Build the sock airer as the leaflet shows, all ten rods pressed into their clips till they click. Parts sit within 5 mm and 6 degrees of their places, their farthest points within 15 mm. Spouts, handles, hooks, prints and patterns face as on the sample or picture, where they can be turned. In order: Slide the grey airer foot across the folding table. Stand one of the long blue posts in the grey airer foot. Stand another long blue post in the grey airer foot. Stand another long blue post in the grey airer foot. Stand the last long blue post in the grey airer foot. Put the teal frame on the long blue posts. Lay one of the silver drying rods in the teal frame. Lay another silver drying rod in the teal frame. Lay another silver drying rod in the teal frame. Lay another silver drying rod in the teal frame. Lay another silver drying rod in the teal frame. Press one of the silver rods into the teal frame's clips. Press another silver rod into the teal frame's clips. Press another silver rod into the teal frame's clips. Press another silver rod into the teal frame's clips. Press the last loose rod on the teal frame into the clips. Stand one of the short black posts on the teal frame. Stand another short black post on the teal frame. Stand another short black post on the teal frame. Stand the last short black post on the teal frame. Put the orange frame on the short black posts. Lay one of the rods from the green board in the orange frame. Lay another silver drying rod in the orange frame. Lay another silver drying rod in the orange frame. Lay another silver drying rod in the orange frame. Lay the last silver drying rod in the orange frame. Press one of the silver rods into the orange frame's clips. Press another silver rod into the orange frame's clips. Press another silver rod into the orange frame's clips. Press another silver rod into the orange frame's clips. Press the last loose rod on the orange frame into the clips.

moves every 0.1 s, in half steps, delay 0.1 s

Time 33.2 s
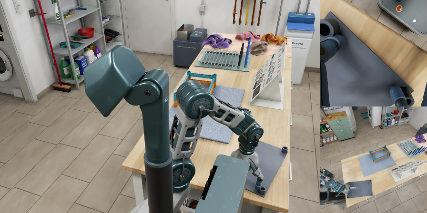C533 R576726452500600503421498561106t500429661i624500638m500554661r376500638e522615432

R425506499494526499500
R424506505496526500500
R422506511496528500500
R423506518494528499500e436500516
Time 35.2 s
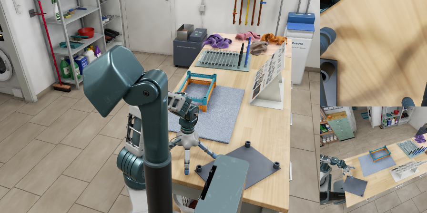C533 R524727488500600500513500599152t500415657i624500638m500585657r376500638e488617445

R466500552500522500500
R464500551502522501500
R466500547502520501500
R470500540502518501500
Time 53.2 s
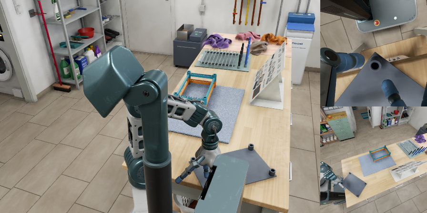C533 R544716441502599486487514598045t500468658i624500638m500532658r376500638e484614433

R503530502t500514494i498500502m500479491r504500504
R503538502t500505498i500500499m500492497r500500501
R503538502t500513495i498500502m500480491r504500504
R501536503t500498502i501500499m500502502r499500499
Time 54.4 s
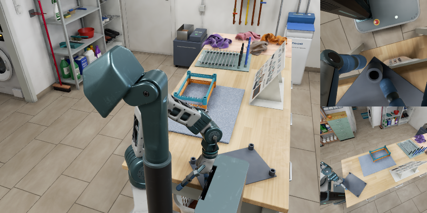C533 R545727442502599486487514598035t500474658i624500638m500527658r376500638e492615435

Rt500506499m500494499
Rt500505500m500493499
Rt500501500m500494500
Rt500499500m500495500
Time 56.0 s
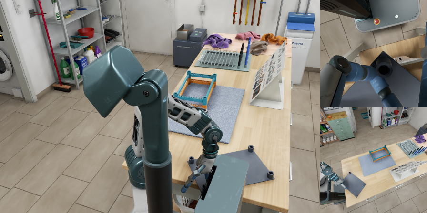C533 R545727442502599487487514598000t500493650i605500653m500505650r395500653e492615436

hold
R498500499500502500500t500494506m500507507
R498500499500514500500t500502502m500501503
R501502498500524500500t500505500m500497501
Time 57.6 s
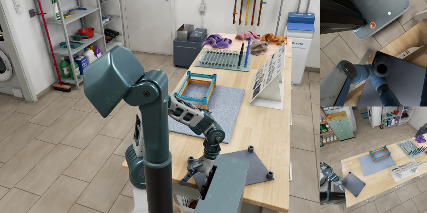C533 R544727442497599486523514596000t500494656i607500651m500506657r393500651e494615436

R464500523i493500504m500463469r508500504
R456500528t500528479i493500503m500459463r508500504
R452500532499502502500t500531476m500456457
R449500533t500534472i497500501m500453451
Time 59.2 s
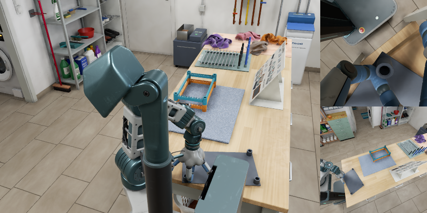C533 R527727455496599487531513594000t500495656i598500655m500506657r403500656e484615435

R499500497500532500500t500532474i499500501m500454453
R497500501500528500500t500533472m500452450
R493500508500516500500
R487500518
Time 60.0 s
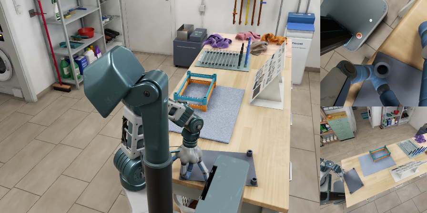C533 R523727461494599488548513587000t500495656i597500656m500506657r403500656e483615437

R458500550
R459500548501496503500
R460500546501496503500
R464500544502494501500
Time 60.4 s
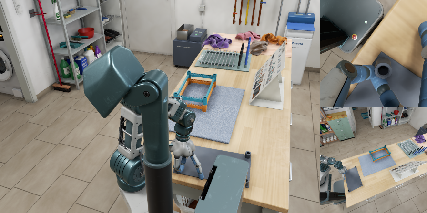C533 R516727471494599487547514587000t500495656i597500656m500506657r403500656e482616439

R469500535m500452449
R475500527
R484500516t500533472
hold
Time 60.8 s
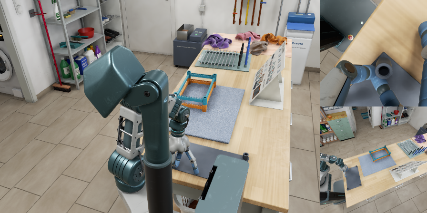C533 R512727476494599488546513588000t500495656i597500656m500506657r403500656e481616441

hold
hold
R498492499
R502482497t500525479i505500497m500460461r496500498
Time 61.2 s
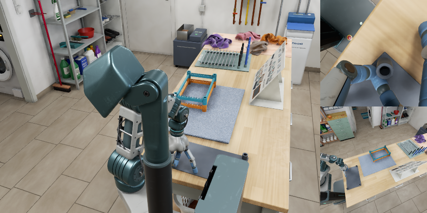C533 R512727476494599488545513588000t500495656i597500656m500506657r403500656e480616441

R504470498t500501494i515500492m500489487r486500492
R507462499t500477501i519500489m500521499r477500485
R522464498502498501500t500471503i517500489m500531502r482500488
R543470497t500475504i510500492m500529504r488500491
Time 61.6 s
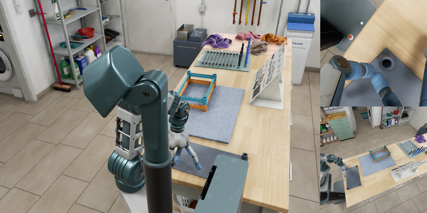C533 R514720476494599489544513589025t500476656i614500646m500520655r384500644e479615437

R571482492504498500500i507500494r494500495
R593492491506498501500i506500495r495500496
R605500489506498501500i505500495
R610502489505500499500
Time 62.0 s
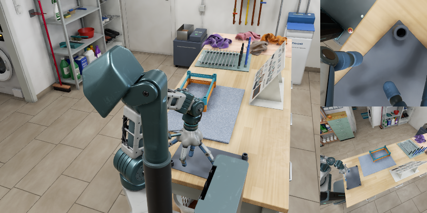C533 R531718473493599492543510590053t500464658i622500640m500536657r377500639e488616440

R610504489506500497500r499500499
R610504489506498497500
R611504487
R610502489505498496500
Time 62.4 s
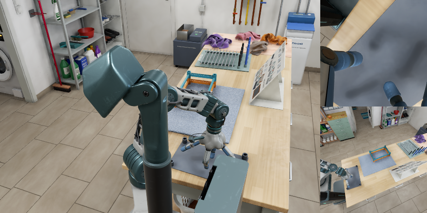C533 R555718470494600496542506590054t500464658i624500638m500536657r376500638e503618443

R608502488505498496500
R608502488506498494500
R605504489
R600504490503498495500e566526505
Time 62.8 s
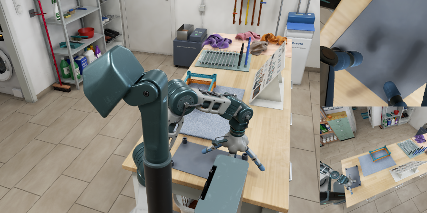C533 R578719467497600499541502591054t500464658i624500638m500536657r376500638e519621444

R581502491503498495500
R557502493
R530500496502500497500
R512500500
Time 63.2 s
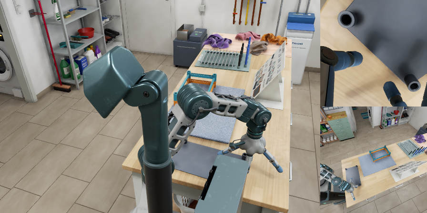C533 R591719466499600500540500592054t500464658i624500638m500536657r376500638e528625444

hold
hold
R498516499
R497530498
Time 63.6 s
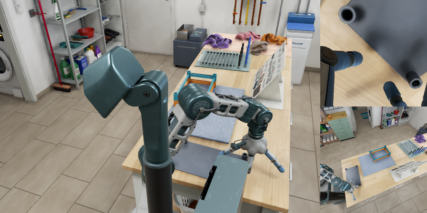C533 R591720466500600501540500592054t500464658i624500638m500536657r376500638e529625444

R497540498
R499538497
R501536498
R500530500
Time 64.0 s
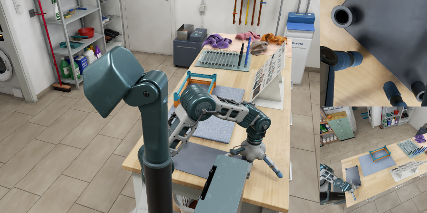C533 R591728465500600501540500592054t500464658i624500638m500536657r376500638e531628445

R494520503500502500500
R487516506
R478516510500500500500
R466516515t500499501
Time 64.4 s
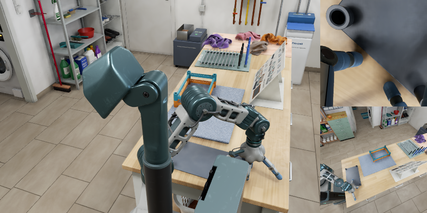C533 R590730465501600500541500591052t500465657i624500638m500536657r376500638e530628446

R455516518t500498501
R447514520t500497501m500501501
R428514530m500501501
R422514532t500496502m500502502
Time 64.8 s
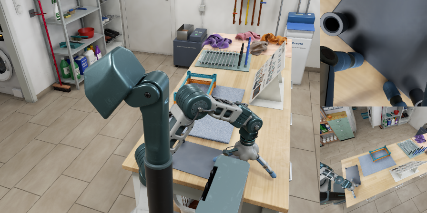C533 R582730469502600500541500591051t500466656i624500638m500535657r376500638e524626447

R419514532t500496502
R418516531t500495502
R417516533m500503501
R418516531t500495502
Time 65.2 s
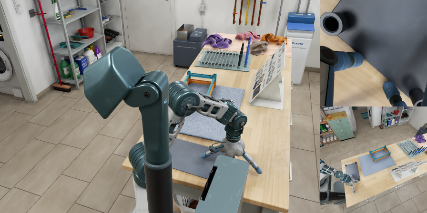C533 R569729475502600500542499591051t500465657i624500638m500535657r376500638e515623448

R418516531t500495502m500504501
R418516531
R420516531t500494503m500505502
R427516527
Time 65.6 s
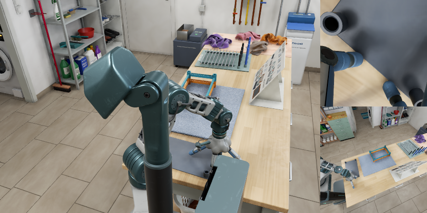C533 R556729481502600500541500591051t500465657i624500638m500535657r376500638e506622449

R433516524
R441516522t500493502
R450516520m500505501
R460516514
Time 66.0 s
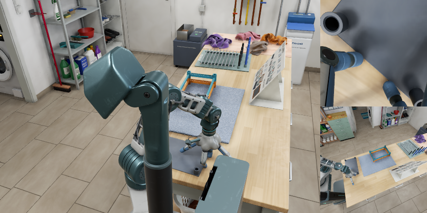C533 R547729485501600500541500591052t500464658i624500638m500535657r376500638e501621449

R475508507t500493502m500506501
R490498501
R498482499
R501466498
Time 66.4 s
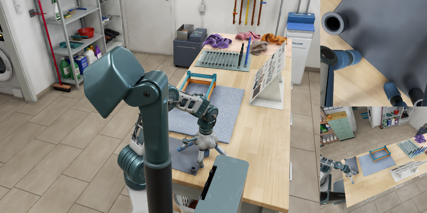C533 R545728485500600500541500591062t500459659i624500638m500539658r376500638e499621448

R503450499t500502499
R503448499t500505498m500498499
R503464499t500505498m500496499
hold
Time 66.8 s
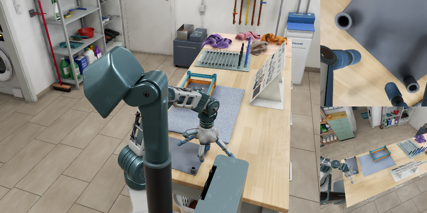C533 R546718485500600500541499591058t500462658i624500638m500539658r376500638e496618445

hold
hold
hold
R497482501500496500500t500505500m500495500
R494464506503492499500
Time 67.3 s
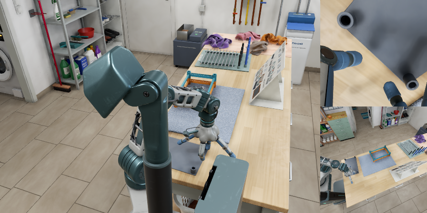C533 R546718485500600500540500591055t500463657i624500638m500537657r376500638e496618445

R479458520504482498500t500505500m500495500
R464464535504472498500t500503499m500495498
R453472547506466497500t500513495i498500502m500480492r503500503
R450478552509462496500t500504499i499500500m500493498r501500501
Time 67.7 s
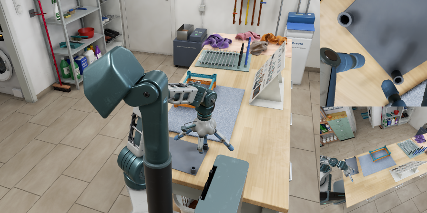C533 R541710490502600503526497597041t500470657i624500638m500530656r376500638e490617443

R449480554509462496500t500510496i497500502m500485494r504500504
R446482554506462497500t500494503i501500499m500509504r498500499
R446484554506464497500
R446486554507464495500
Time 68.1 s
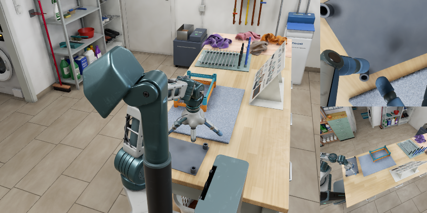C533 R530706502503600509498491600028t500475655i623500639m500521654r378500640e485617443

R448484555509464496500
R446484554509462496500
R449484554507462495500
R447484553507464495500
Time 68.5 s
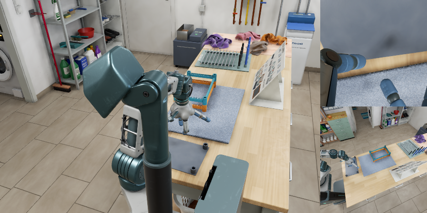C533 R519702514503599516471486595040t500470657i624500638m500529657r376500638e482617445

R446484554509464496500
R448484555510464494500
R449484554508464493500
R448484555508462493500
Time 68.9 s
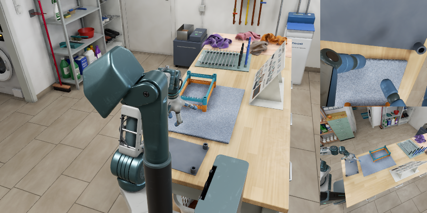C533 R509699526503598522447483583040t500470657i624500638m500529657r376500638e480618448

R446484554508462493500
R446484554510464494500
R446484554510464494500
R448484555508464493500
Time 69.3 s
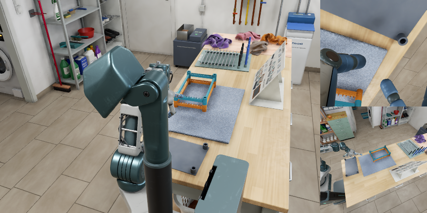C533 R498696538501596528426482564040t500470657i624500638m500529657r376500638e478619452

R448484555509464492500
R448484555511464493500
R447484553511464493500
R449484554509464492500
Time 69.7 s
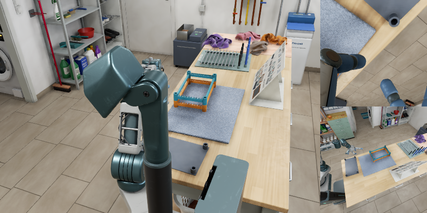C533 R487692550498594534410484541040t500470657i624500638m500529657r376500638e477622459

R446484554510464490500
R445484556512466491500
R446482554512466491500
R448484555510466490500
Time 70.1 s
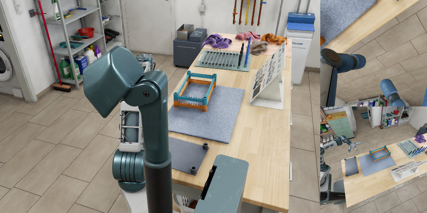C533 R476689562496592539402489516040t500470657i624500638m500529657r376500638e475626466

R448484555510466490500
R449484554513466489500
R454486548512470491500
R462488538509476492500
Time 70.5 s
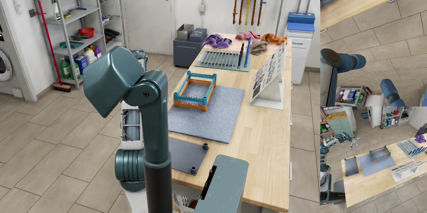C533 R465685574493589544401497490040t500470657i624500638m500529657r376500638e473632474

R480494523505486496500
R492498507
hold
hold
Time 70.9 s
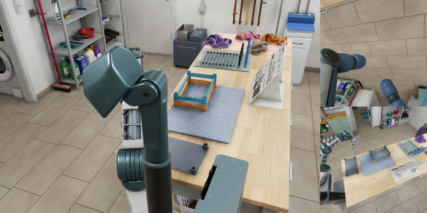C533 R461684578491588546402500481040t500470657i624500638m500529657r376500638e472635477

hold
B502500500
B509500500
B519500500
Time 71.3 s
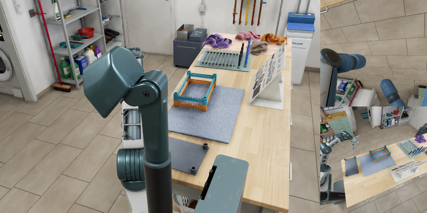C533 R461684579491588546402500482040t500470657i624500638m500529657r376500638e471634478

B529500500
B538500500
B546500500
B553500500
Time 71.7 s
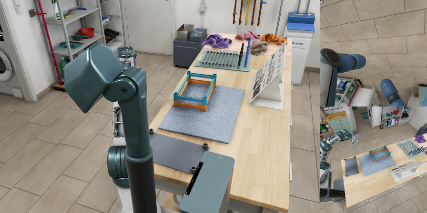C533 R448684584491588546402500482040t500470657i624500638m500529657r376500638e456634484

B559500500
B563500500
B566500499
B567500499
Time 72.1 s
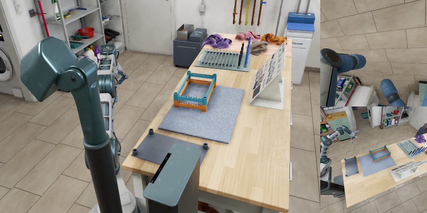C533 R424684595491588546402500482040t500470657i624500638m500529657r376500638e432634495

B568500500
B566500500
B563500500
B558500500
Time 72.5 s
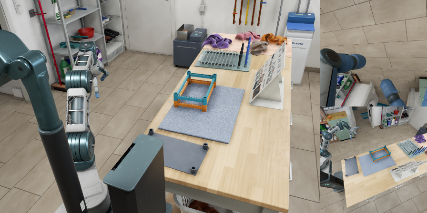C533 R397684607492588546402500482040t500470657i624500638m500529657r376500638e405634506

B553500500
B546500499
B538500499
B529500500
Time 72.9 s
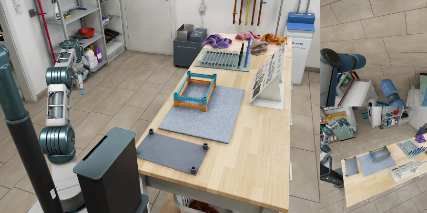C533 R377684616492588546402500482040t500470657i624500638m500529657r376500638e386634515

R503498499 B519500500
B509500500
B503500498
B503500493
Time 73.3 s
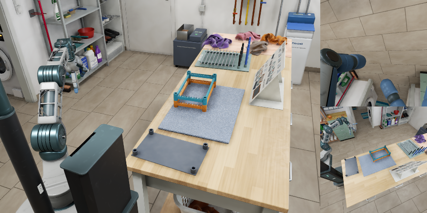C533 R371684618492588546402500482040t500470657i624500638m500529657r376500638e381635517

B506500485
B509500477
R502500501 B512500470
B516499463
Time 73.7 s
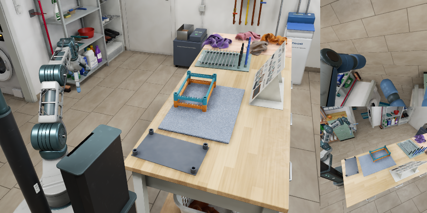C533 R378684622494588547401500487040t500470657i624500638m500529657r376500638e384635520

B519499457
B521499453
R502500501 B523499448
R503500499 B526498441
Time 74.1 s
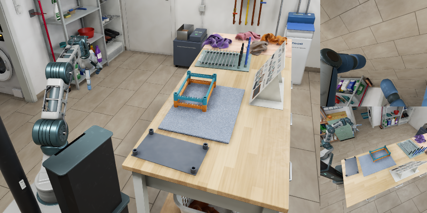C533 R397684628500588547400500500040t500470657i624500638m500529657r376500638e390635528

B528498436
B530498433
B531498430
B533498426
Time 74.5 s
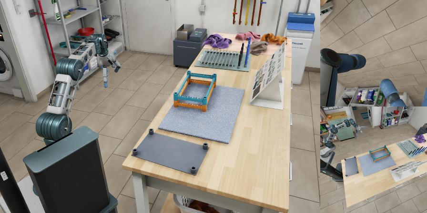C533 R427684633509588546402500520040t500470657i624500638m500529657r376500638e401635537

R503500499 B534497423
B535497420
R503500499 B536497419
B536497419
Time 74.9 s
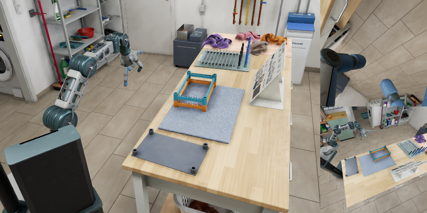C533 R464684631520588542410500543040t500470657i624500638m500529657r376500638e415635544

B537497417
B537497417
B536497419
B535497420
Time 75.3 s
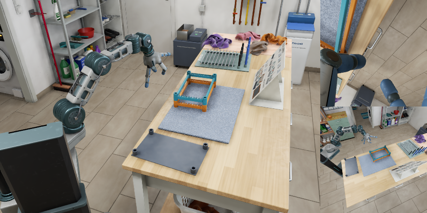C533 R501684620530588536424500565040t500470657i624500638m500529657r376500638e431635548

B535497422
B534497424
B532497428
B530497432
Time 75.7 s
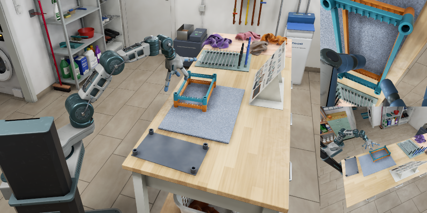C533 R532684601538588527441500581040t500470657i624500638m500529657r376500638e447635547

B529497436
R499500502 B527497441
B524498446
B522498452
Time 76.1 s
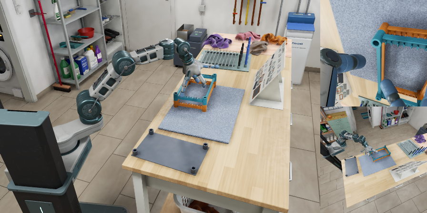C533 R554684580543588519459500591040t500470657i624500638m500529657r376500638e459635545

B520498457
B517498462
R499500502 B514498469
B511499475
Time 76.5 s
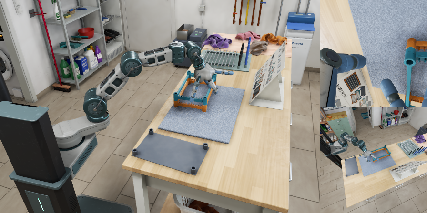C533 R565684564545588514471500596040t500470657i624500638m500529657r376500638e466635542

B508499482
R498498503 B505499488
hold
hold
